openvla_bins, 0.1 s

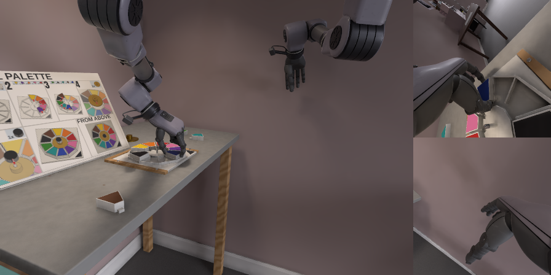R 346 -205 1026, 12 96 24, 26 -27 93, 96, tips 15 -12 123, 26 105 124, 5 106 125, -16 106 122, -40 102 103. L -106 46 818, 8 85 52, -97 -6 25, 28, tips 14 -16 124, 23 -74 125, 5 -45 63, -12 -43 55, -28 -40 51. Base. Camera 286, 5 -97 -25

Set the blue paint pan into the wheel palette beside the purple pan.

128 128 128 128 128 128 255 128 128 128 128 128 128 128 128 128 128 128 128 128 128 128 128 128 128 128 128 128 77 127 131 128 128 124 128 128 128 128 128 128 128 128 128 128 128 128 128
